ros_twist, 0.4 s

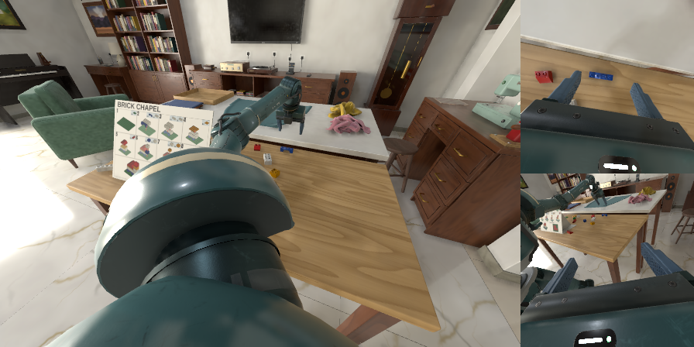R 396 -204 978, 10 98 -19, 99 -10 3, 110. L 457 725 882, 28 31 -91, 73 -69 -1, 85. Base. Head 69 37. Camera 61 81 1199, 29 74 -61, 93 -36 0

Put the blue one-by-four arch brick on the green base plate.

right_twist: {linear: {x: 0.000, y: 0.000, z: 0.000}, angular: {x: 0.00, y: 0.00, z: 0.00}}
right_gripper: {position: 0.110}
left_twist: {linear: {x: -0.006, y: 0.010, z: -0.136}, angular: {x: -0.04, y: 0.03, z: 0.11}}
left_gripper: {position: 0.085}
cmd_vel: {linear: {x: 0.000, y: 0.000}, angular: {z: 0.000}}
head: {pan: 0.00, tilt: 0.00}
